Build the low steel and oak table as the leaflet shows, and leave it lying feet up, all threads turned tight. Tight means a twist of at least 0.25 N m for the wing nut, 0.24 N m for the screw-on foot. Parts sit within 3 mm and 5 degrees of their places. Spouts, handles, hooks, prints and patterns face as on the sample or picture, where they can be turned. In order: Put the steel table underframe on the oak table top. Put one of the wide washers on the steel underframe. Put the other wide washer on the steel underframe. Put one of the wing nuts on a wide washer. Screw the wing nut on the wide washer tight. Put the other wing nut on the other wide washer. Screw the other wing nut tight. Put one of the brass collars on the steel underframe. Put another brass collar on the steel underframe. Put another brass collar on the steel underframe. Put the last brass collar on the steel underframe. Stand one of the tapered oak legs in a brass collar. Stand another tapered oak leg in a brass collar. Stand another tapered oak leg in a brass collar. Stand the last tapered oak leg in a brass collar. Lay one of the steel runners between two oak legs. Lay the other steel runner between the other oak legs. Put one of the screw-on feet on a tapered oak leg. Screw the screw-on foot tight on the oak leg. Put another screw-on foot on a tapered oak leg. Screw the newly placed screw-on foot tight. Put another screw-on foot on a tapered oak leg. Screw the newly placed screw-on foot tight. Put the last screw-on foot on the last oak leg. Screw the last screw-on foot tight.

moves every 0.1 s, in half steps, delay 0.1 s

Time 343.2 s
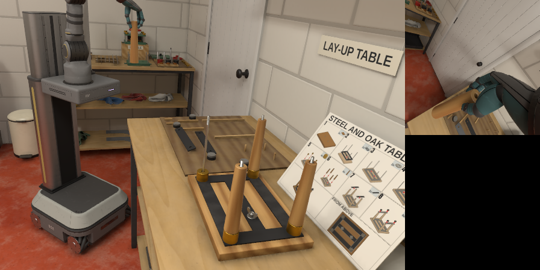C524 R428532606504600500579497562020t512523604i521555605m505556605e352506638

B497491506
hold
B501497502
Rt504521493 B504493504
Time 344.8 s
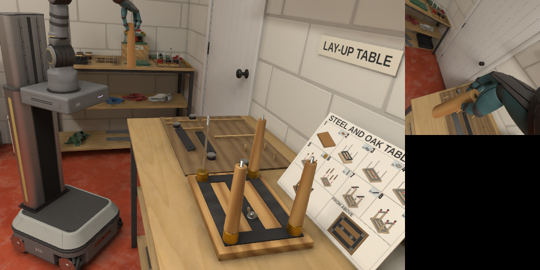C524 R432532576503600501568497574020t513523604i521555605m505555605e353506593

B531442532
B532440533
B533438534
B534436535
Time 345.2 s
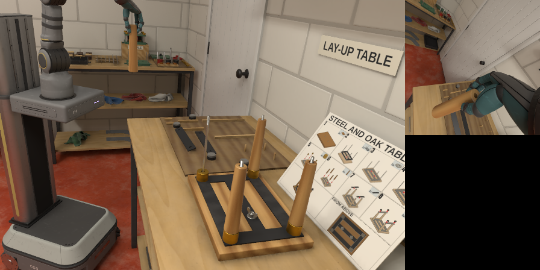C524 R438532558503600501561497580020t513523604i521555605m505555605e358506567

B535434536
B536433537
B537433537
B537432537
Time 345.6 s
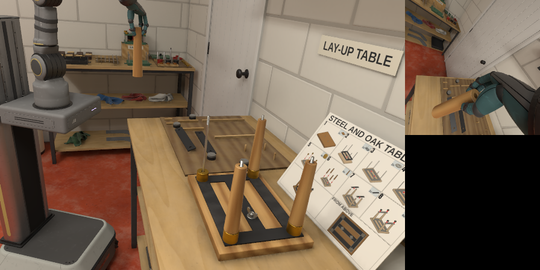C524 R447532538503600501552497585020t513523604i521555605m505555605e367506539

B537432538
B537431538
B537432537
B537432537
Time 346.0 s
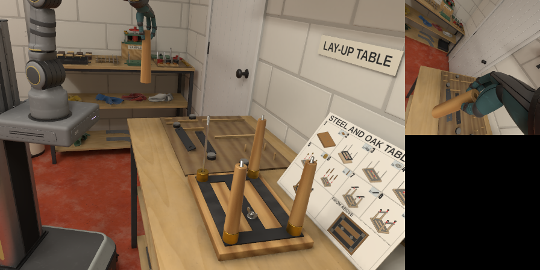C524 R459532519503600502542497591020t513523604i521555605m505555605e379506511

B536434537
B535435536
B534437535
B533438534
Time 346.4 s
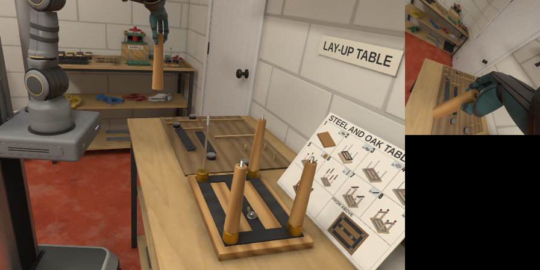C524 R472532502503600502532497595020t513523604i521555605m505555605e393506486

B532440533
B531443531
B529446530
B527448528
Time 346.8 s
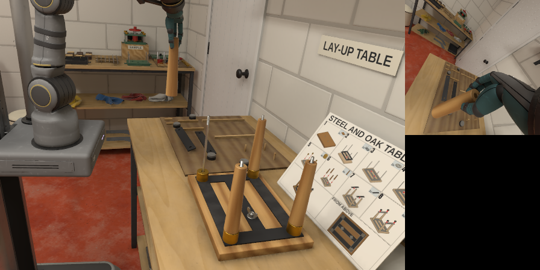C524 R486532488503600502523497597020t513523604i521555605m505555605e408506465

B526451526
B524455524
B522459523
B519463521
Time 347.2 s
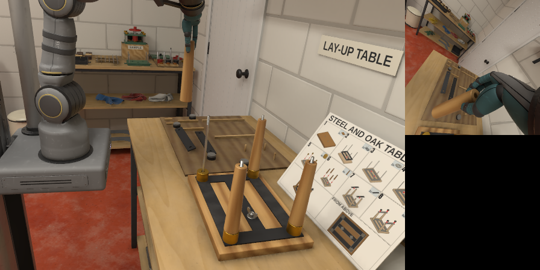C524 R497532477502600503516497599020t513523604i521555605m505555605e421506449

B517467518
B515471516
B513475513
B510480511
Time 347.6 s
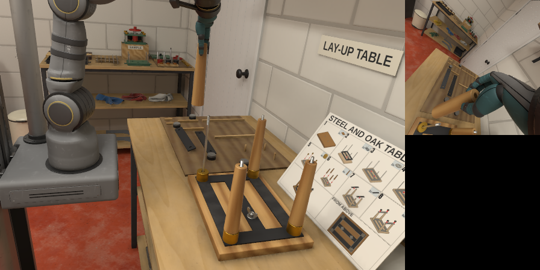C524 R505532471502600503511497599020t513523604i521555605m505555605e430506439

B508484508
B506489506
B503493504
Rt501521493i497488496m500491497
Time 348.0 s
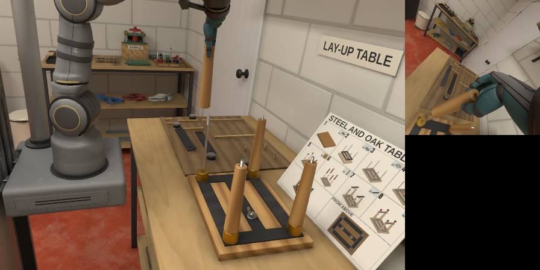C524 R509532468502600503508497600020t513523604i521555605m505555605e434506435

hold
hold
hold
hold
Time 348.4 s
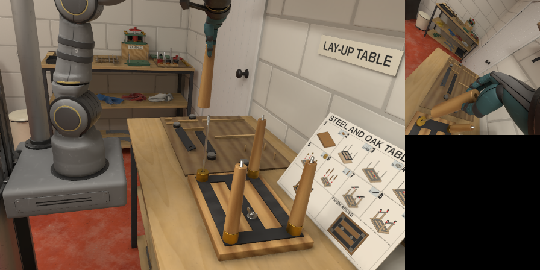C524 R509532468502600503508497600020t512523604i520556605m506556605e434506435

R511510499
R521520500500500497500
R525526498
R523528498
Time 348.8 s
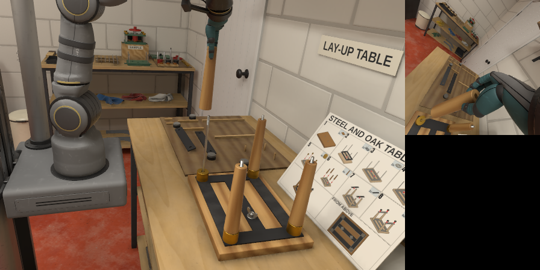C524 R511534468503600503508497600020t512523604i520556605m506556605e435506435

R513526498
R507526498
R503524500
R501522498
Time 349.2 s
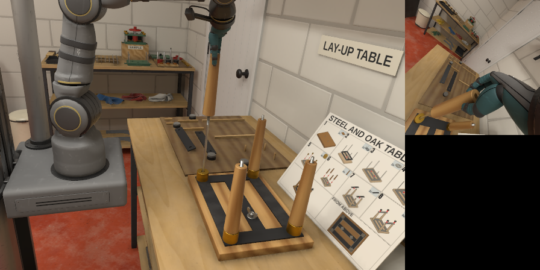C524 R513539468503600503508497600020t512523604i520556605m506556605e436506435

R501516498
hold
hold
hold
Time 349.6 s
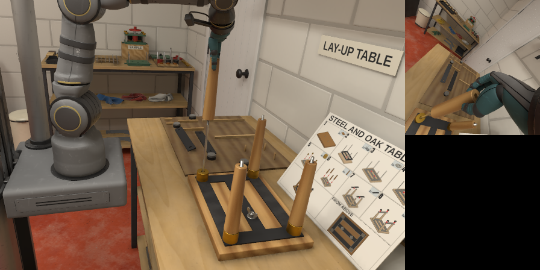C524 R513541468503600502508497600020t512523604i520556605m506556605e435506435

hold
R500514500
R502532501
R500558500
R501582498
